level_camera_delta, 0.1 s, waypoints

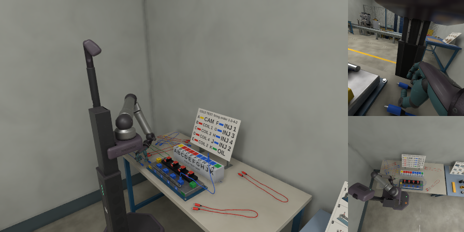R -286 880 1474, 12 84 -53, -78 -25 -57, 22, tips 17 21 107, 17 70 108, 7 44 74, -10 40 66, -21 39 60. Base. Camera 903, -1 32 95, 100 4 0

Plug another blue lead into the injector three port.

R498503499503500496496t500502500i500496500m500500500r500500499l500500500 B500500500
